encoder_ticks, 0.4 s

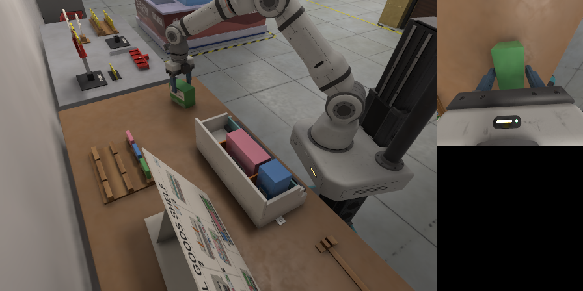R joints 36 41 80 0 59 22, 571 -363 77, 0 0 -100, -84 -54 0, 66. Torso joints 433. Base. Camera 630 627 665, -16 -71 -69, -98 20 2
2452,2515,2961,2051,2716,2295,66,433,0,0,2048

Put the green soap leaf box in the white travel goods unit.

2452,2529,2966,2051,2699,2293,62,433,0,0,2048
